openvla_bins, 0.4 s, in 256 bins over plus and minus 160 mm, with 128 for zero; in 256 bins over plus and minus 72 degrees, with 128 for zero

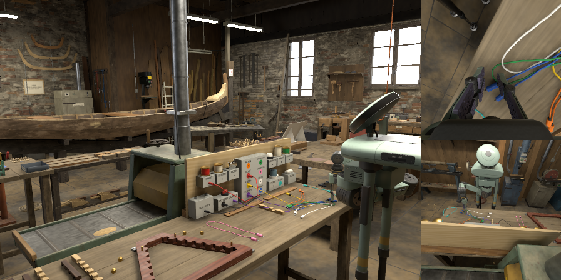R 745 345 1912, 2 99 16, -96 -3 27, 26. Base. Camera 698, -2 -99 -16

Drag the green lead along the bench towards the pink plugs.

124 144 131 128 137 129 51 128 128 128
